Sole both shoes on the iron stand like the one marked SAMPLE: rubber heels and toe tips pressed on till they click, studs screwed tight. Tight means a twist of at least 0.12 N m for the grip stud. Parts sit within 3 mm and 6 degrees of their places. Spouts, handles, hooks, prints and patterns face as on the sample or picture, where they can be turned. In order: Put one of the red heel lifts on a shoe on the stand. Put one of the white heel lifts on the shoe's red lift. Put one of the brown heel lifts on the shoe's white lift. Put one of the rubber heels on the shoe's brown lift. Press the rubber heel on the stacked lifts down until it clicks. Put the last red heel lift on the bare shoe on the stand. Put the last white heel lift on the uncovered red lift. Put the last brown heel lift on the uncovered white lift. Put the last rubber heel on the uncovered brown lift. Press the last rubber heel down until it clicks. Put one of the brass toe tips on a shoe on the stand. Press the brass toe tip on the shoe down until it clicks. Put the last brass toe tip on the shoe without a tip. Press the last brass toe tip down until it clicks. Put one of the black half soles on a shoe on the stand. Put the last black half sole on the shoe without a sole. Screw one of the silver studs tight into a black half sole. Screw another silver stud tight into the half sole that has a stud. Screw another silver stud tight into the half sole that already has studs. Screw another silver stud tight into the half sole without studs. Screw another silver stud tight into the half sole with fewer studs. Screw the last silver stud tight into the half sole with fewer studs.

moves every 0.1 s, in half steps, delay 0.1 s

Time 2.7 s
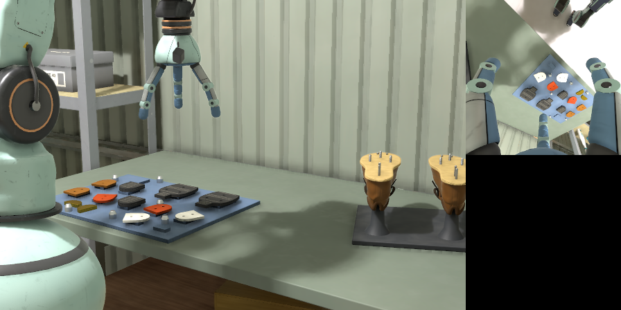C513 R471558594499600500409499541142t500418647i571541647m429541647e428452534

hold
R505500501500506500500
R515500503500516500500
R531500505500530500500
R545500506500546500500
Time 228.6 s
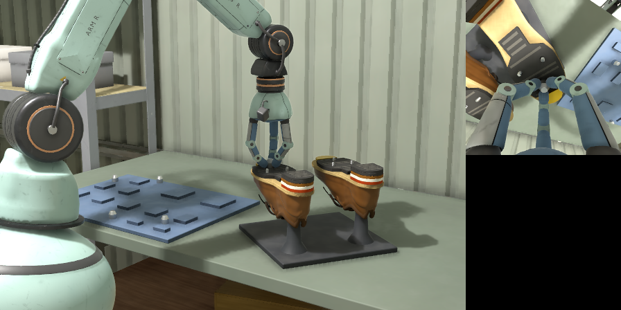C513 R518589607499600500434499575012t500487646i514506647m488508646e455477574

R498498501500608500500i481494490m514489491
R498500501500608500500
R498500501500608500500i478498490m511485492
R498498501500604500500
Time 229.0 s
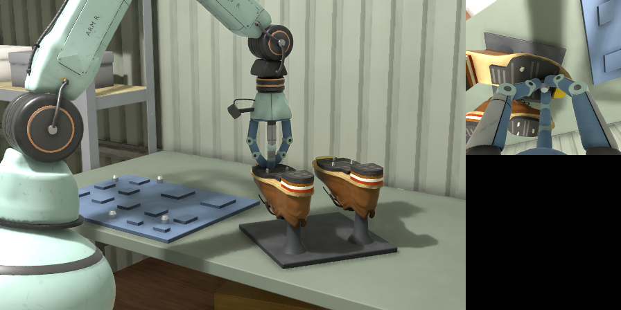C513 R518589607499600500510500599012t500487646i515503646m491511646e455477575

R498498501500594500500i477500490m509484492
R498498501500574500500i477502489m509482491
R501498502500542500500
Rt501512493i477505490m508479490
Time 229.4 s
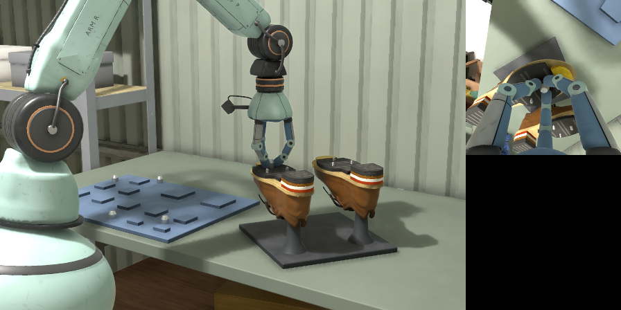C513 R518589607499600500566501575012t500487646i514501646m491512646e455477575

hold
Rt501512493m507478490
Rt501510496i483501493m509486493
Rt500503498i495501498m502495498
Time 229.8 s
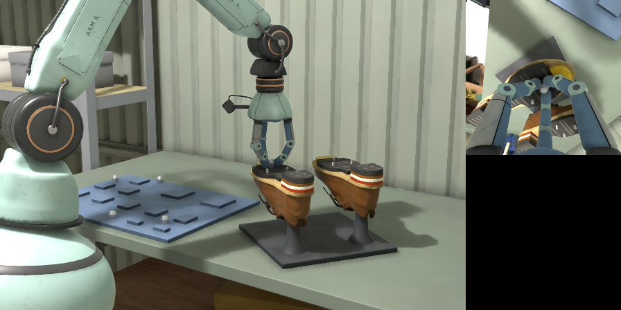C513 R518589607499600500568501573012t500487646i514501646m490511646e455477575

Rt500499500i501501500m499501500
Rt500497500i502502500m497502500
Rt500496500i503503500m495502500
R500500500m496502500
Ri502502500
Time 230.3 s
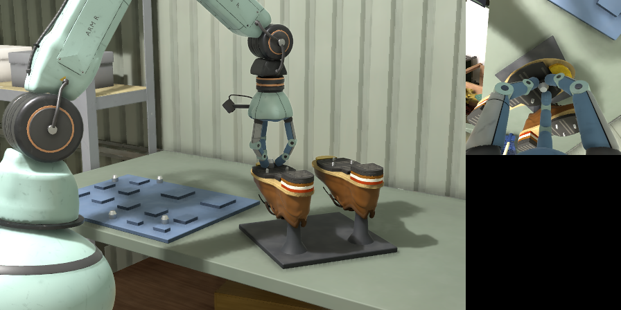C513 R518588607499600500568501573020t500482646i518502646m488513646e455477575

Rt500499500i501504500m498499500
R498498501t500499500i500505500m497497500
R496484500t500499500i499505500
R494468501t500499500i499504500m498498500
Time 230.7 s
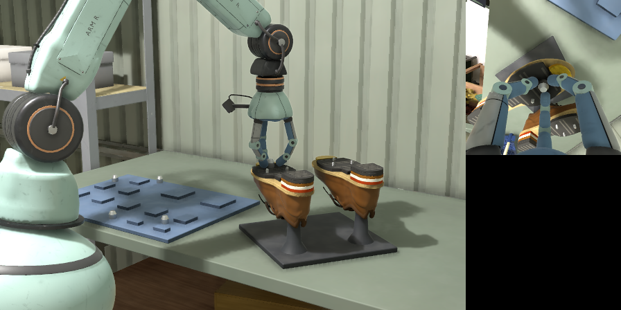C513 R518588607499600500568501573023t500481646i518507646m484512646e455477575

R483460503500498500500
R472460507500496500500m499499500
R456468512500492500500
R443478514500486500500
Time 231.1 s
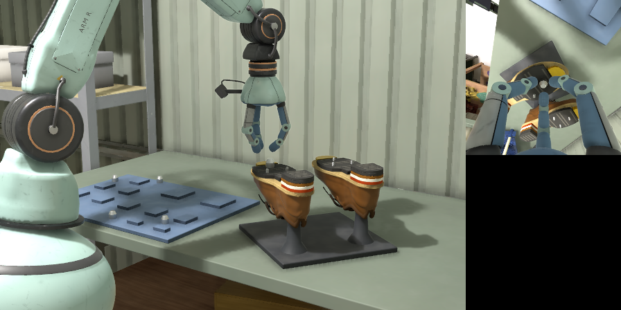C513 R513580608500600500567500575024t500480646i517509646m483511646e449473572

R428490519501480502500
R416500523501474502500
R410508524500468500500
R404514525500464500500
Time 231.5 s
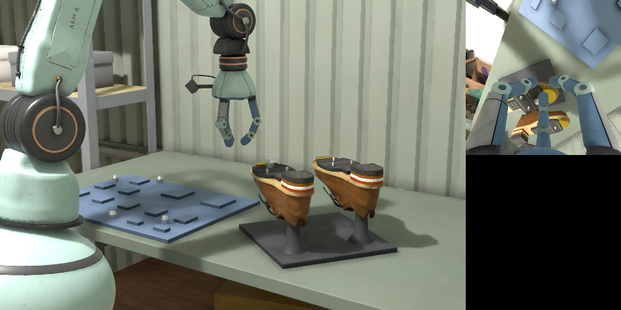C513 R497578612500600500553500585024t500480646i517510646m483510646e440469569

R406518524501464502500
R413520525501464502500
R416520523501462502500
R418522522499462503500
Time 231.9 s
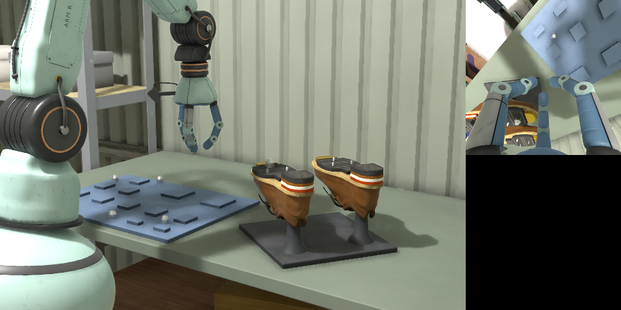C513 R476582618500600500527500596024t500480646i517510646m483510646e432467566

R418524522501462502500
R418526522501462502500
R418524522501464502500
R418526522501464502500
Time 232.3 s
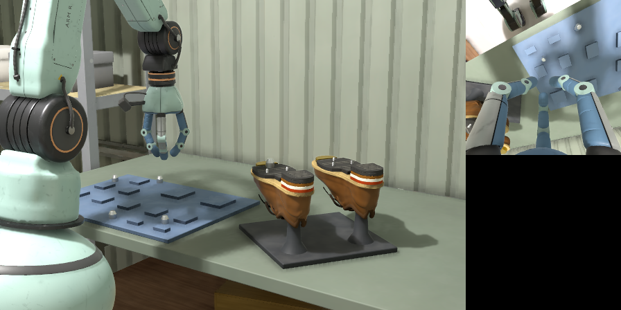C513 R458588622500600500498500600024t500480646i517510646m483510646e429466566

R421528520500466500500
R429530520501470502500
R437534518501474502500
R444536516501478502500
